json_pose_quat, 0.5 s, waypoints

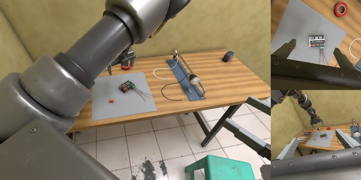R 415 -51 333, 31 95 -7, 94 -32 -9, 110. L 563 434 153, 18 21 -96, 88 -47 6, 110. Camera 117 45 611, 57 39 -72, 56 -83 0
{"right": {"position": [0.415, -0.051, 0.333], "rotation": [0.423, -0.612, -0.401, -0.534], "gripper": 0.110}, "left": {"position": [0.563, 0.434, 0.153], "rotation": [0.044, -0.847, -0.514, -0.132], "gripper": 0.110}}

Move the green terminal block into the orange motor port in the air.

{"left": {"position": [0.583, 0.396, 0.086], "rotation": [0.099, -0.775, -0.612, -0.124]}}
